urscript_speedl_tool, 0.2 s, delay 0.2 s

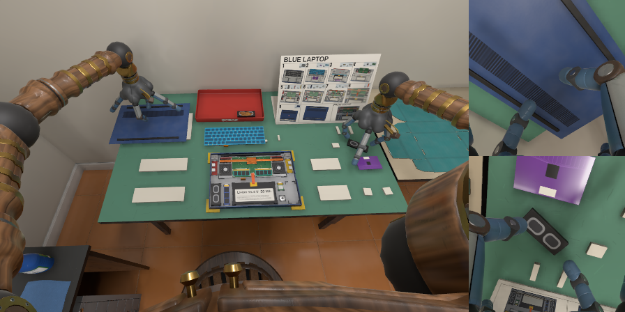R 545 764 558, 9 99 -5, -88 10 47, 80, tips 0 -50 179, 146 0 157, 0 50 179, -146 0 157. L -398 737 690, -1 100 0, 3 0 -100, 54, tips 0 37 179, 146 0 157, 0 -37 178, -146 0 157. Base. Head -10 58. Camera 816, 0 85 53, 100 0 0

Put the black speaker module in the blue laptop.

speedl(in_tool([0.000, 0.000, 0.042, -0.01, -0.01, -0.02]), a=5) # right
rq_move(150) # right
set_thumb([0.000, 0.000, 0.000]) # right
set_index([0.000, 0.000, 0.000]) # right
set_middle([0.000, 0.000, 0.000]) # right
set_ring([0.000, 0.000, 0.000]) # right
speedl(in_tool([0.000, 0.000, 0.000, 0.00, 0.00, 0.00]), a=5) # left
rq_move(184) # left
set_thumb([0.000, 0.000, 0.000]) # left
set_index([0.000, 0.000, 0.000]) # left
set_middle([0.000, 0.000, 0.000]) # left
set_ring([0.000, 0.000, 0.000]) # left
set_base([0.000, 0.000, 0.00])
set_head([0.00, 0.00])
